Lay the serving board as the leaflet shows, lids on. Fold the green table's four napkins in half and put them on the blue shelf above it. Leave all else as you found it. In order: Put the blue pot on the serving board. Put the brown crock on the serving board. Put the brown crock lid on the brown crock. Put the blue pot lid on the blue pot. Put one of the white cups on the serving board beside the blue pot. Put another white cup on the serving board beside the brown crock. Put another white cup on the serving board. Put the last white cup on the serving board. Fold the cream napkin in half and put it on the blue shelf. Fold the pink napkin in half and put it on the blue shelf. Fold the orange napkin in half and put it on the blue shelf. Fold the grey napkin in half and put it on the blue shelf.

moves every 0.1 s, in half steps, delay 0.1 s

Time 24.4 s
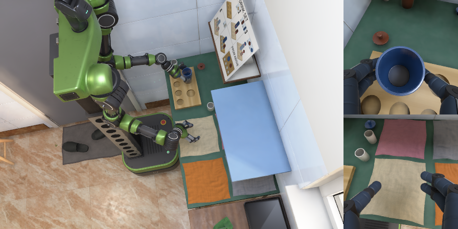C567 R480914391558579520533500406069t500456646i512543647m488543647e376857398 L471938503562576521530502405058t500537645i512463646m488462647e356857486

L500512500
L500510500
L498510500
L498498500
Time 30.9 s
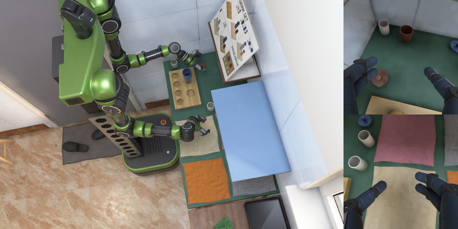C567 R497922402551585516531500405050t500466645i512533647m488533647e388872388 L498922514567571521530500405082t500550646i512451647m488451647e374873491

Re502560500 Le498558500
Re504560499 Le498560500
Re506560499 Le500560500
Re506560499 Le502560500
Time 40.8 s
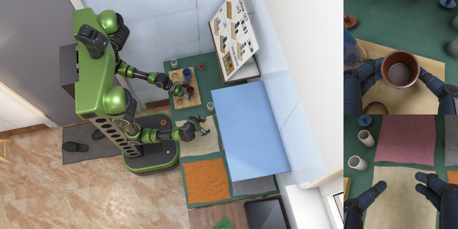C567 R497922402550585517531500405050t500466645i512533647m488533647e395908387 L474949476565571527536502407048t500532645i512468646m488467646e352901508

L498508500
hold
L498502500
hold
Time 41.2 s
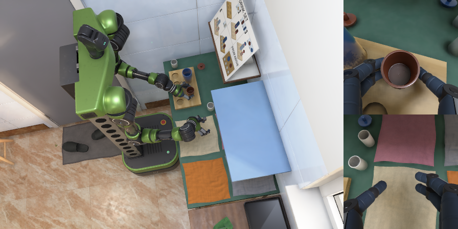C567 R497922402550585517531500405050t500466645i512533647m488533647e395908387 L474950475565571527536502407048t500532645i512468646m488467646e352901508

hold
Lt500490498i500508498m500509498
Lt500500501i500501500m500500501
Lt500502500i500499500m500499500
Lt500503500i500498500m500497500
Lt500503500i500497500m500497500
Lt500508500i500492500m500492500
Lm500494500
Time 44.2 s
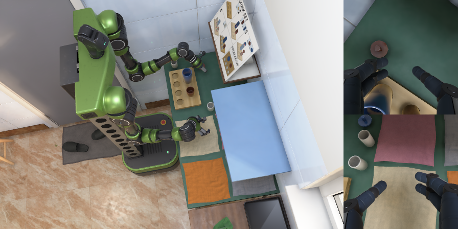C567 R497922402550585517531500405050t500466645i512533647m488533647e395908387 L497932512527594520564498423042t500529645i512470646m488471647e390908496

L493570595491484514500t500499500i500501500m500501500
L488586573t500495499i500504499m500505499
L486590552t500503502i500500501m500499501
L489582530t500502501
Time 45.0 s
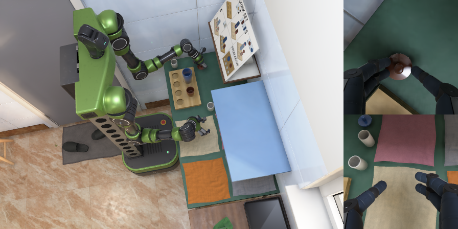C567 R497922402550585517531500405050t500466645i512533647m488533647e395908387 L495953529518597517570500429036t500527645i512474647m488473647e394908499

hold
hold
Lm500501499
hold
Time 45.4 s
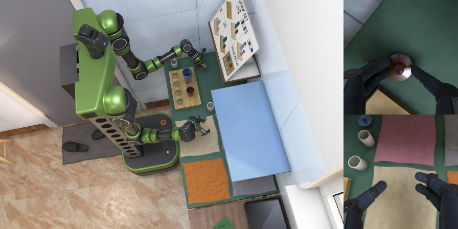C567 R497922402550585517531500405050t500466645i512533647m488533647e395908387 L495954529518597517570500429036t500527645i512474647m488474647e394908498

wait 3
L498502500t500498499i500502499m500501500
Lt500495499i500505499m500503500
L498506500t500499500i500501500m500500501
L498506498t500497500i500503500m500502500
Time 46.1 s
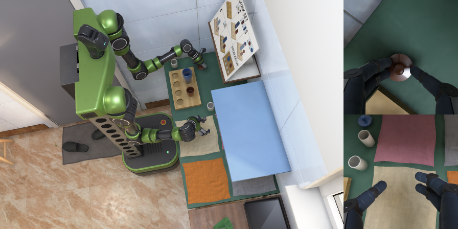C567 R497922402550585517531500405050t500466645i512533647m488533647e395908387 L495954529518597517570500429031t500524645i512477646m488475646e394908498

L498506498t500494499i500505499m500506499
Lt500490497i500508498m500508498
Lt500491497i500507498m500509498
Lt500493498i500506499m500507499
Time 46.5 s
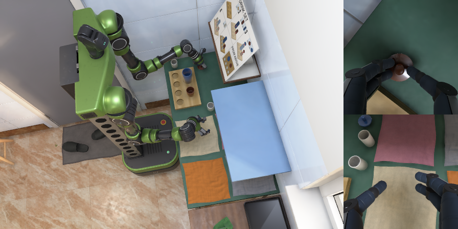C567 R497922402550585517531500405050t500466645i512533647m488533647e395908387 L495954529517597517570500429019t500517643i512482645m488480645e394908498

L498502500500500500500i500504499m500505500
Lt500497500i500504500m500504501
Lt500497500
Lt500496499i500504499m500503500
Lt500495499i500504499m500504500
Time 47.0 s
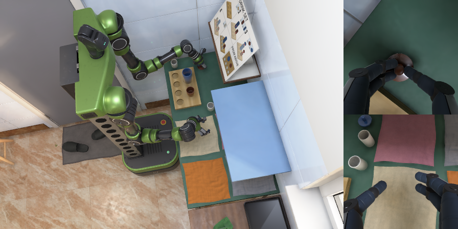C567 R497922402550585517531500405050t500466645i512533647m488533647e395908387 L495954529517597517570500429011t500514643i512486645m488486644e394908498

Lt500494499i500504499
Li500504499
Lt500494498i500505499
Lt500494498i500506499m500504499
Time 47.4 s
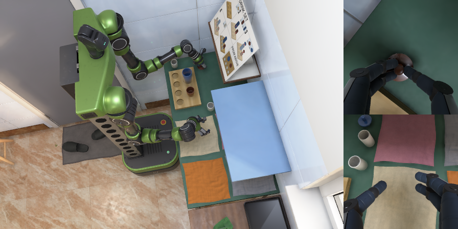C567 R497922402550585517531500405050t500466645i512533647m488533647e395908387 L495954529517597517570500429009t500513643i512487645m488487645e394908498

Lm500505499
L498500500
L498488500
L498472498
L507450489i500505498m500504499
L517432477t500496499i500504499m500503500
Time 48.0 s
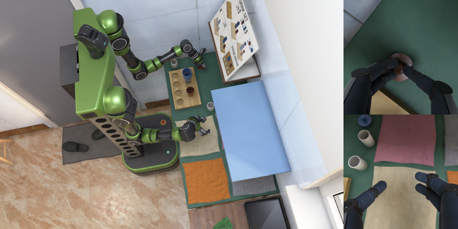C567 R497922402550585517531500405050t500466645i512533647m488533647e395908387 L495953529517597517570500429008t500513644i512487646m488487645e394908498

L530422457500502500500m500503499
L540422441500504500500t500495498i500505498m500504498
L540430423500510500500t500494498i500506498m500505498
L533440407498518500500t500493497i500507497m500506498
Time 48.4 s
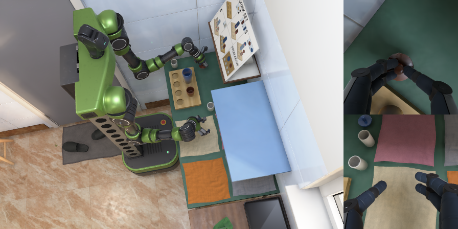C567 R497922402551585516531500405050t500466645i512533647m488533647e395908387 L499943524517597517570500428009t500513644i512487646m488487646e397907499

L518454391498526502500
L506462382498532502500t500493497
L496470378500536502500
L488474379498538502500
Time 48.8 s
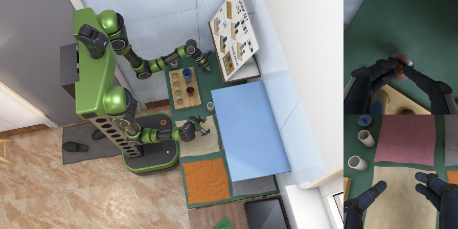C567 R497922402550585516531500405050t500466645i512533647m488533647e395908387 L503935509519597515561500421008t500512644i512487646m488487646e401907498

L474478386498534502500
L455482398498528502500
L429488413498520500500
L407494428
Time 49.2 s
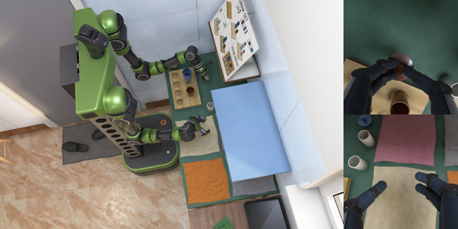C567 R497922402550585517531500405050t500466645i512533647m488533647e395908387 L501931491520597511546500411008t500512644i512487646m488487646e400907496

L395500440
L389504447
L399512455
L414520462
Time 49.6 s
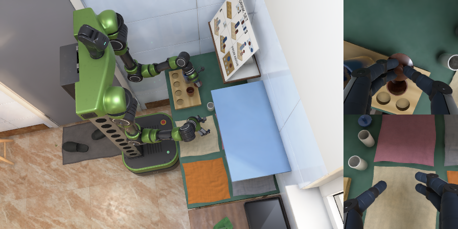C567 R497922402550585517531500405050t500466645i512533647m488533647e395908387 L486931480521597509541500409008t500512644i512487646m488487646e387908495

L442530475
L464536486
L483530494
hold
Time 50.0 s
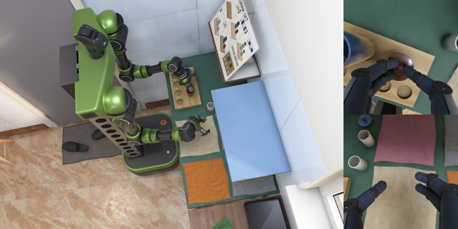C567 R497922402550585517531500405050t500466645i512533647m488533647e395908387 L475935475521597509541500409008t500512644i512487646m488487646e375908496

hold
hold
hold
hold
L498502502495500503500
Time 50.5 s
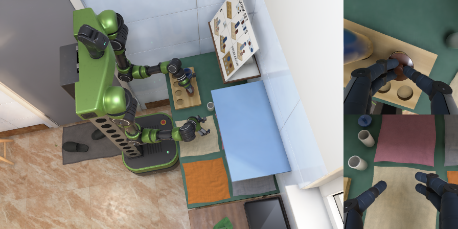C567 R497922402550585517531500405050t500466645i512533647m488533647e395908387 L475937475521597509541500409008t500512644i512487646m488487646e374907496

L498506502493500505500
L498510502493500505500
L498512500
L498512500
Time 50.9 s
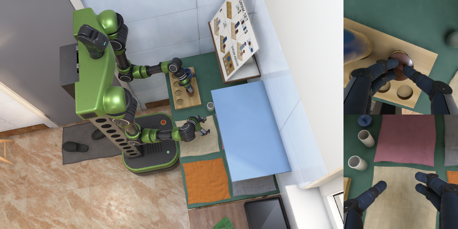C567 R497922402550585517531500405050t500466645i512533647m488533647e395908387 L475938475519598506541498409008t500512644i512487646m488487646e374907496

L498512500
L498514500
L498498500
hold
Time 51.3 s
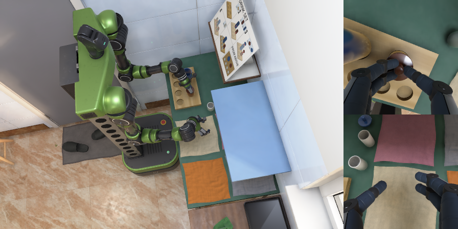C567 R496922402551585517531500405050t500466645i512533647m488533647e395908387 L475939475519598506541497409008t500513644i512488645m488488645e374907496

hold
hold
hold
hold
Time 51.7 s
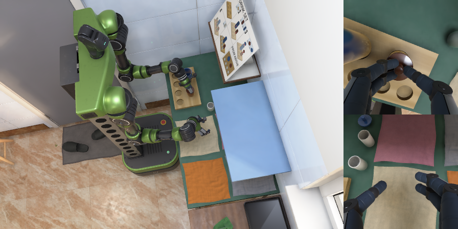C567 R497922402550585517531500405050t500466645i512533647m488533647e395908387 L475939475519598506541497409008t500513644i512488645m488487645e374908496

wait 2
L496498499
L497500497i500505499m500506498
L497502497
L498504500
L498504500
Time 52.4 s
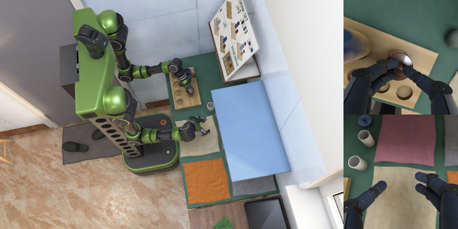C567 R497922402550585517531500405050t500466645i512533647m488533647e395908387 L475939475519598506541497409008t500513644i512488646m488488645e374907496

L498506500
hold
L498508500
L498498500
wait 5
L500500502
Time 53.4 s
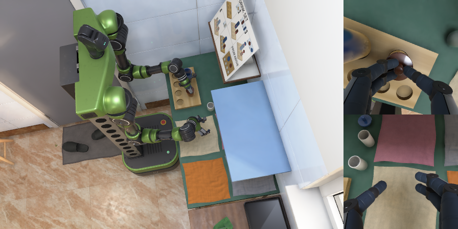C567 R497922402550585517531500405050t500466645i512533647m488533647e395908387 L475939475519598506541497409008t500512644i512488646m488487645e374907496

Lt500494498i500504498m500505498
Lt500498499i500501499m500502499
Lt500501500i500499500m500499500
Lt500502500i500498500m500498500
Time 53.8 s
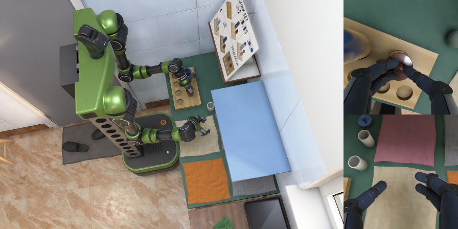C567 R497922402550585517531500405050t500466645i512533647m488533647e395908387 L475939475519598506541497409009t500513644i512487646m488487645e374907496

Lt500503500i500497500m500496500
Lt500504500i500495500m500495500
Lt500510501i500489500m500489501
Lm500488501
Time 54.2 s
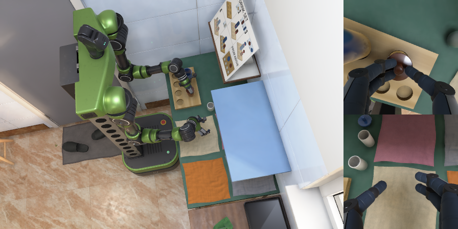C567 R497922402550585517531500405050t500466645i512533647m488533647e395908387 L475939475519598506541497409016t500517644i512483646m488484645e374907496

Lt500507501i500493501m500487502
Lm500489502
Lm500491502
hold
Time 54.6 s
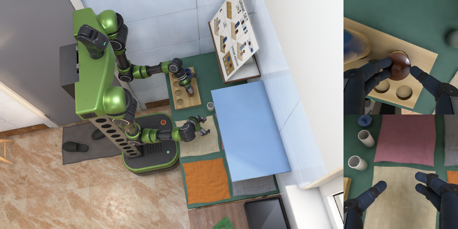C567 R497922402550585517531500405050t500466645i512533647m488533647e395908387 L475939475519598506541497409034t500525645i512475647m488474646e374907496

hold
Lm500496502
Lm500497502
L498500502m500498502
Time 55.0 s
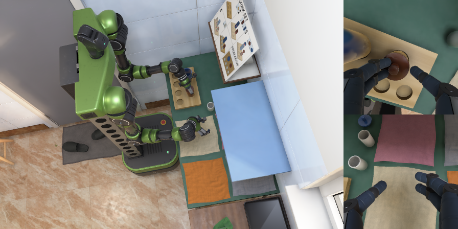C567 R497922402550585517531500405050t500466645i512533647m488533647e395908387 L475939475518598506541498409035t500525645i512475647m488471646e374908496

L498488502
L500474502m500499502
L510458502501502496500m500500501
L524450501504502491500t500501501m500503499
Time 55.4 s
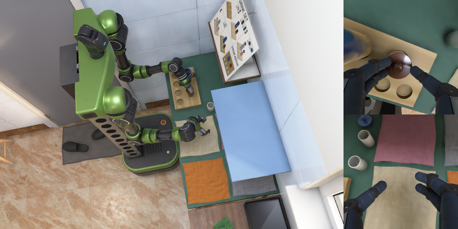C567 R497922402550585517531500405050t500466645i512533647m488533647e395908387 L475937475519598506541497409036t500525645i512475647m488470648e375908496

L552460503508506481500m500504499
L579474505514508474500t500501500m500503498
L599492508515510469500t500501500
L611502506518510465500
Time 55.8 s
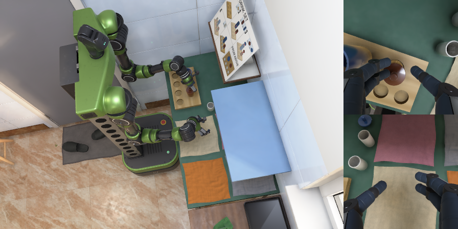C567 R497922402550585517531500405050t500466645i512533647m488533647e395908387 L483931476527596509538498408035t500526646i512475647m488474647e380908495

L614514505516510467500
L615522499513510470500
L614530495510510475500
L613538490506510481500
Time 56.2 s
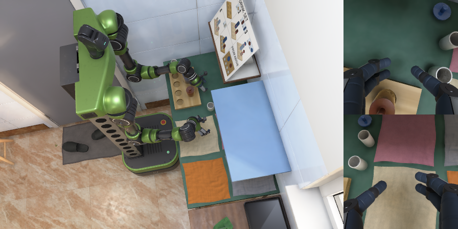C567 R497922402550585517531500405050t500466645i512533647m488533647e395908387 L501933477543589515533500406035t500527646i512475647m488474646e388908495

L614544486505510485500
L614546486503508486500
L612546484503508486500
L613546482503508488500
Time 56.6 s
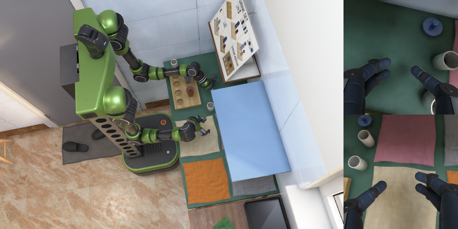C567 R497922402550585517531500405050t500466645i512533647m488533647e395908387 L519940475551585515529500404035t500527646i512475647m488474646e399907493

L611540478501506494500
L613534472500506500500
L614526466498504508500
L615522460495502515500
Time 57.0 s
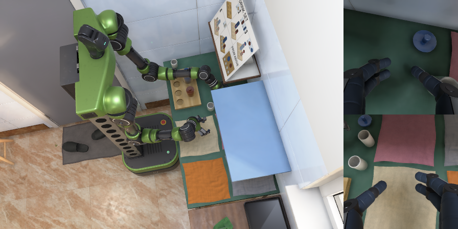C567 R497922402550585516531500405050t500466645i512533647m488533647e395908387 L537946471554583514525500403035t500527646i512475647m488474646e414904491

L610518459493500521500
L599518460492500525500
L577516468492500527500
L557516476494500529500
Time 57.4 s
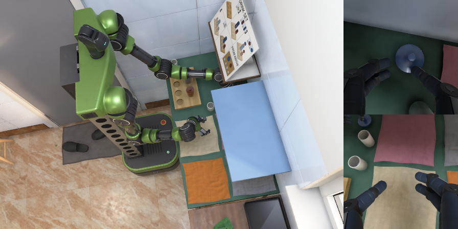C567 R497922402550585516531500405050t500466645i512533647m488533647e395908387 L554950465545589512525500403035t500527646i512475647m488474646e436893488

L534514485494500527500
L518510492495500521500
L507506495495500513500
hold
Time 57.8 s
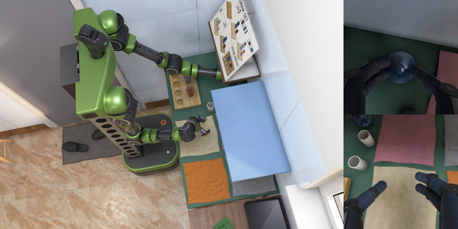C567 R497922402550585517531500405050t500466645i512533647m488533647e395908387 L560953462532594509525500403035t500527646i512475647m488474646e454878486

hold
L498498502500500502500
L498498502
hold
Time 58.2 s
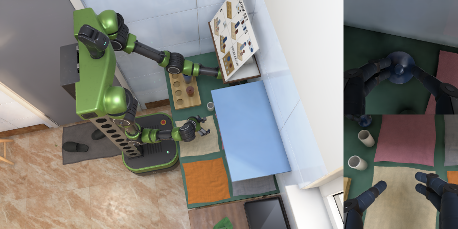C567 R497922402550585517531500405050t500466645i512533647m488533647e394908387 L560953462530595508525500403035t500527646i512475647m488474646e456875486

hold
Lt500499500i500501500
L496500501t500496499i500503499m500502500
L496502501t500496500i500503500
Lt500498499i500502499m500501500
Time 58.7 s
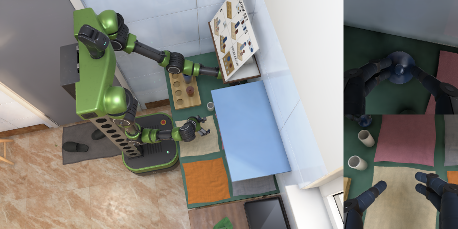C567 R497922402550585517531500405050t500466645i512533647m488533647e395908387 L560953462530595508525500403032t500525645i512476646m488475646e457875486

Lt500495498i500505499m500504499
L498500500t500496500i500505500m500504500
Lt500497501
Lt500498502i500503501m500503501
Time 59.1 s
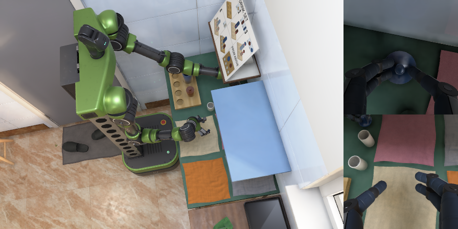C567 R497922402550585517531500405050t500466645i512533647m488533647e395908387 L560954462530595508525500403024t500520644i512481646m488478646e457875486

Lt500496501i500504501m500503501
Lt500495500i500505500m500504500
Lt500494500i500506500m500505500
Lt500494500i500506500m500505500
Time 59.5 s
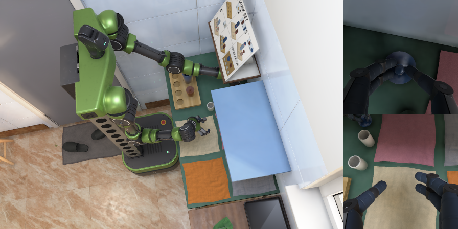C567 R497922402550585517531500405050t500466645i512533647m488533647e395908387 L560954462530595508525500403016t500516646i512485647m488481646e457874485

Lt500499500i500505500m500504500
Li500501499m500504500
Lm500505500
Li500500499
Lm500504501
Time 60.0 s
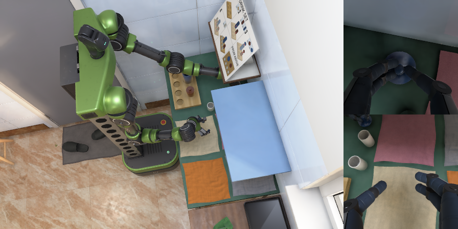C567 R497922402550585517531500405050t500466645i512533647m488533647e395908387 L560954462530595508525500403011t500515646i512488647m488486646e457874485

Lt500495498i500503499m500501499
Lt500491496i500506498m500504498
Lt500487495i500508497m500507497
Lm500507497
Lt500490496
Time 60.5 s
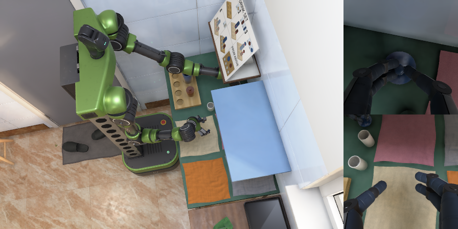C567 R497922402550585517531500405050t500466645i512533647m488533647e395908387 L560954462530595508525500403008t500513645i512489646m488487646e457874485

Lm500507497
hold
hold
L489490506
L475484511
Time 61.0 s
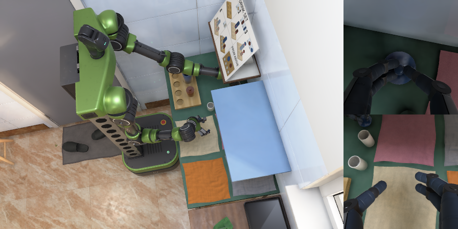C567 R497922402550585517531500405050t500466645i512533647m488533647e395908387 L560954462530595508525500403008t500513645i512489646m488487646e457874485

L452480522t500492497i500506498m500506498
L427482533t500494498i500505498m500505499
L405486542
L387492549t500493498i500506498m500506498
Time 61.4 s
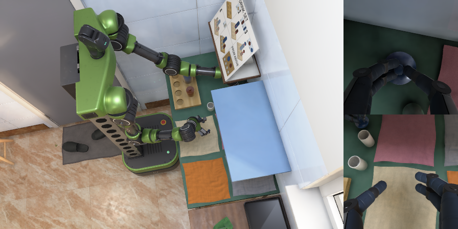C567 R497922402550585517531500405050t500466645i512533647m488533647e395908387 L555952464530595508525500403008t500512645i512489646m488487646e449883487

L378494553t500492497i500507497m500507497
L375494556t500491496i500508497m500508497
L379488557
L385476554
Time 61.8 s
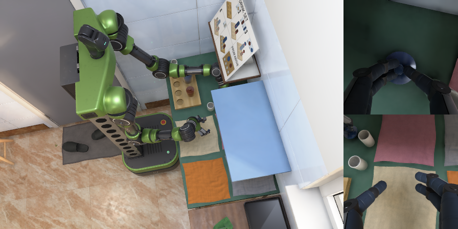C567 R497922402550585517531500405050t500466645i512533647m488533647e395908387 L538951472530595508525500403007t500512645i512489646m488487646e430897491

L398454555t500492497
L408430553
L418412556
L422404554
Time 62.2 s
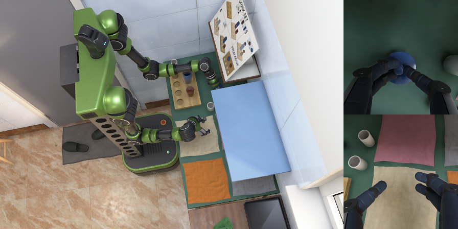C567 R497922402550585517531500405050t500466645i512533647m488533647e395908387 L521946480530595508525500403007t500512645i512489646m488487646e414904494

L424400555
L422400554
L420406554
L413418552500496502500
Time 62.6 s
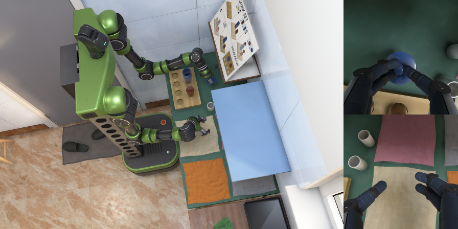C567 R497922402550585517531500405050t500466645i512533647m488533647e395908387 L509931489530595508525500403007t500512645i512489646m488487646e406906496

L401440548500490502500
L388462545500484502500
L378478541502480502500
L375488538501478504500
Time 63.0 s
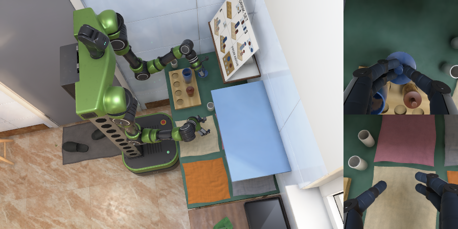C567 R497922402550585517531500405050t500466645i512533647m488533647e395908387 L495921496530595508529500404007t500512645i512489646m488487646e398907497

L382498533501480504500
L397510528499484504500
L424522520500488502500
L450530513
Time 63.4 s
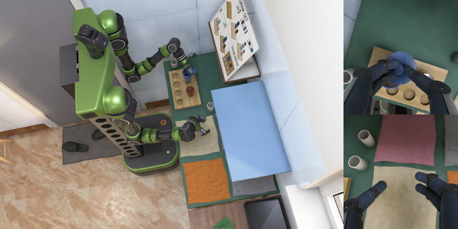C567 R497922402550585517531500405050t500466645i512533647m488533647e395908387 L477920502527596511539500408007t500512645i512489646m488487646e381908494

L472526508
hold
hold
hold
